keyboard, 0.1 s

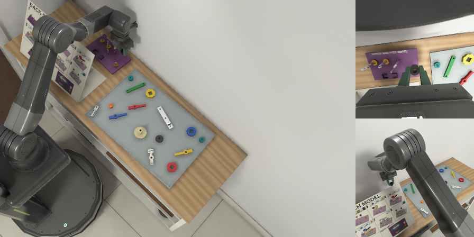R -111 1411 918, 0 100 0, 71 0 -70, 23. Base. Camera 2376, 10 92 37, 99 -11 0

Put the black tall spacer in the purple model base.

> a13 w13 x23
